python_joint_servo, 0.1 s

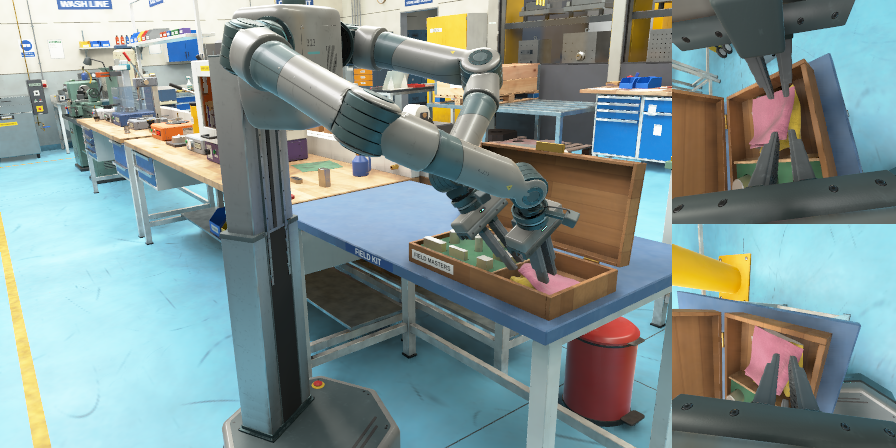R joints 71 27 -101 71 100 -40 -117, 712 -83 80, 13 48 -86, -43 -76 -49, 16. L joints 81 -5 -127 86 -131 75 -104, 635 -40 82, 55 21 -81, -43 -76 -49, 16. Torso joints 920. Base. Camera 868 -1282 566, -47 83 -30, 88 48 -5
right.servo_j([1.236, 0.479, -1.764, 1.235, 1.742, -0.705, -2.051])
right.gripper.move(0.016)
left.servo_j([1.411, -0.085, -2.218, 1.495, -2.287, 1.303, -1.818])
left.gripper.move(0.016)
torso.move(0.920)
base.move(0.000, 0.000, 0.000)

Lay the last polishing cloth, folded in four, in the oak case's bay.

right.servo_j([1.333, 0.457, -1.834, 1.263, 1.741, -0.798, -1.949])
left.servo_j([1.460, -0.018, -2.156, 1.577, -2.246, 1.249, -1.829])
